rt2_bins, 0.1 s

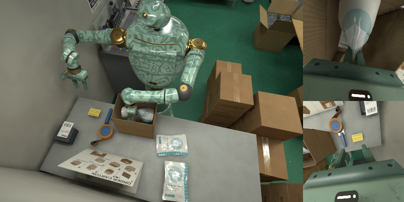R 377 -403 355, 26 0 -96, 0 -100 0, 50. L 412 -55 222, -1 8 -100, 100 6 0, 11. Base. Camera 801 159 1148, -47 -13 -87, -23 97 -2

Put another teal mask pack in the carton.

0 128 128 128 128 128 128 139 128 128 111 128 128 128 242 128 128 128
